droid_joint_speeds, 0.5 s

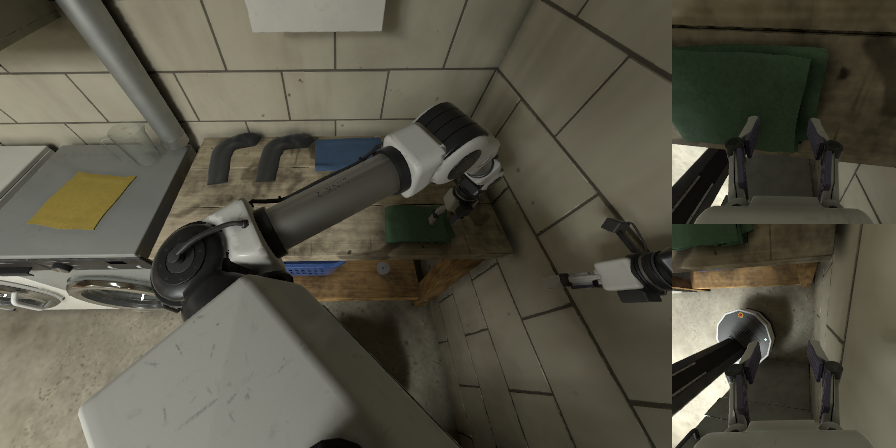R joints 133 1 97 24 -37 -66, 581 -197 1045, 1 26 -97, 71 -68 -18, 60. L joints 104 -17 57 2 -51 61, 659 93 909, -6 7 -100, 71 -70 -9, 61. Torso joints 751. Camera 107 48 1550, 39 38 -84, 70 -72 0

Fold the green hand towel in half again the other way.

[0.00, 0.00, 0.00, 0.00, 0.00, 0.00, 0.37, -0.09, 0.01, -0.07, -0.03, 0.02, 0.02, 0.37, 0.000]
